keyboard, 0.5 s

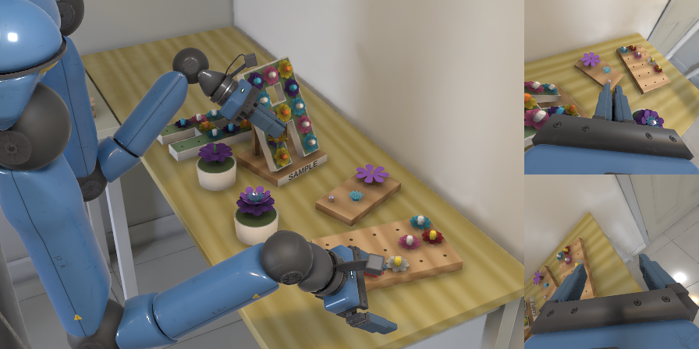R 177 793 825, 69 65 30, 5 38 -92, 94. L 18 734 1274, 79 58 -19, -23 -1 -97, 8. Base. Camera 922, -1 55 83, 100 2 0

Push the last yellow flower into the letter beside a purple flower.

L> a91 r9 w81 q8
